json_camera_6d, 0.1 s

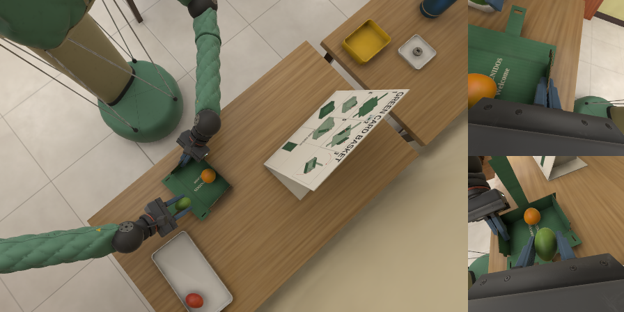R -168 161 875, 65 -34 68, 56 82 -13, 39. L -192 25 963, -51 64 57, -73 -68 11, 1. Camera 1759, 0 -16 -99
{"right": {"position": [-0.168, 0.161, 0.875], "rotation": [0.514, -0.471, -0.717, 0.563, 0.816, -0.132], "gripper": 0.039}, "left": {"position": [-0.192, 0.025, 0.963], "rotation": [-0.458, 0.364, -0.811, -0.728, -0.677, 0.108], "gripper": 0.001}}

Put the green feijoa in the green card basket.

{"right": {"position": [-0.170, 0.115, 0.888], "rotation": [0.492, -0.519, -0.699, 0.633, 0.764, -0.122], "gripper": 0.029}, "left": {"position": [-0.192, 0.025, 0.964], "rotation": [-0.458, 0.364, -0.811, -0.728, -0.677, 0.108], "gripper": 0.000}}
